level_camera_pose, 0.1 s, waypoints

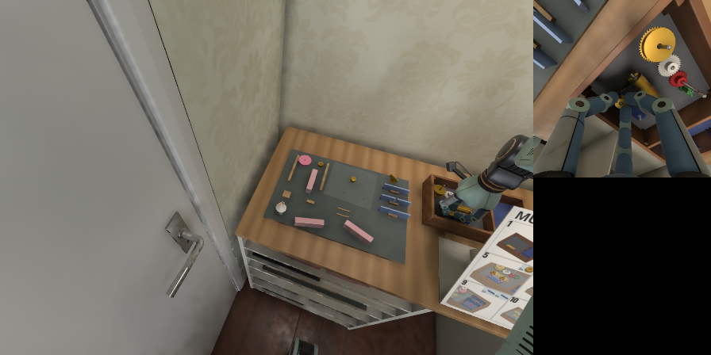R 546 645 329, 0 100 0, 100 0 -7, 12, tips 0 -15 147, 11 6 145, -9 11 145. Base. Camera 699, 0 82 57, 100 0 0
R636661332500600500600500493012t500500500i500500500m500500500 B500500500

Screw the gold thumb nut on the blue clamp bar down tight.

R636661332500600500599500489000t500503499i497498499m501496499
